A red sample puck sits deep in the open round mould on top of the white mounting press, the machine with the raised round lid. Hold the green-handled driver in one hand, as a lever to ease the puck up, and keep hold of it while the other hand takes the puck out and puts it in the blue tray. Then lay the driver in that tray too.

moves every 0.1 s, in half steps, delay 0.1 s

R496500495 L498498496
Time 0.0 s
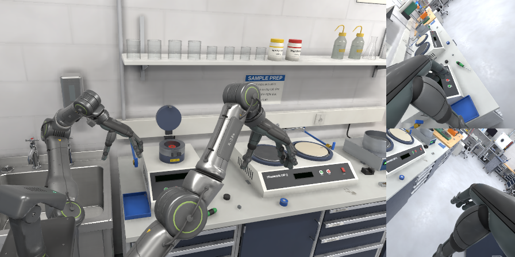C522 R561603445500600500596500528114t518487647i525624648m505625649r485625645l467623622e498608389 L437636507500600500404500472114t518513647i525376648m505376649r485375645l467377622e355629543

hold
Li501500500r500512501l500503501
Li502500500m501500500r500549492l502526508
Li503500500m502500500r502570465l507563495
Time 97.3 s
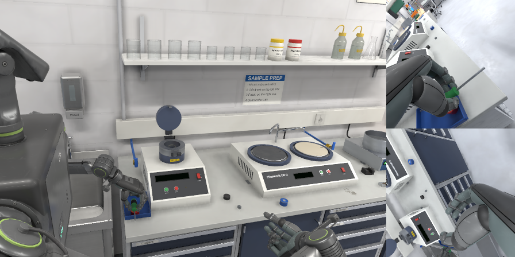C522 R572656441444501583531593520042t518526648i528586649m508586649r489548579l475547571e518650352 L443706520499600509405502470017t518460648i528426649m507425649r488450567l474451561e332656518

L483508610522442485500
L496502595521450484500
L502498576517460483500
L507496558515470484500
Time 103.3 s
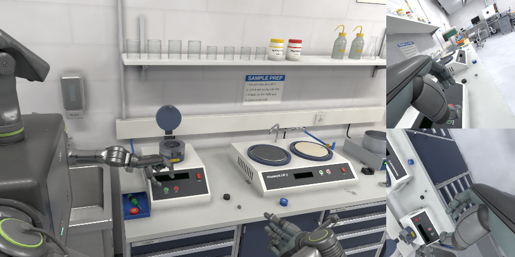C522 R572656441444501583531593519042t518526648i528586649m508586649r489548579l475547571e518650352 L480676532550586507425548455049t518478648i528411649m508412649r488452579l475454571e348654531

R496496497 L506494499
hold
hold
hold
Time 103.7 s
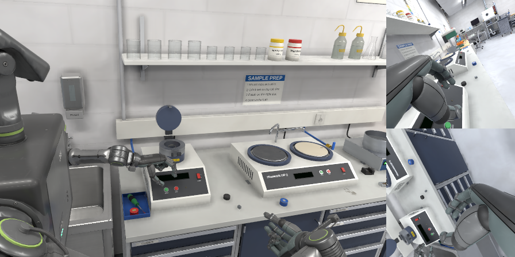C522 R572656441444502583531593519042t518526648i528586649m508586649r489548579l475547571e518650352 L481676533551586507425549455049t518478648i528411649m508412649r488452579l475454571e349654532

hold
hold
hold
hold
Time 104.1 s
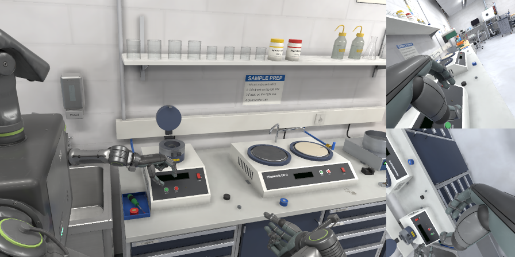C522 R572656441444501583531593520042t518526648i528586649m508586649r489548579l475547571e518650352 L481676533551586507425549455049t518478648i528411649m508412649r488452579l475454571e349654532

hold
hold
hold
hold
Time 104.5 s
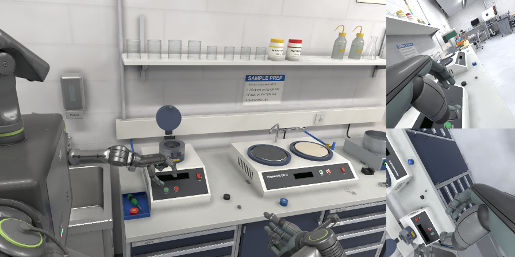C522 R572656441444501583531593520042t518526648i528586649m508586649r489548579l475547571e518650352 L481676533551586507425549455049t518478648i528411649m508412649r488452579l475454571e349654532

done
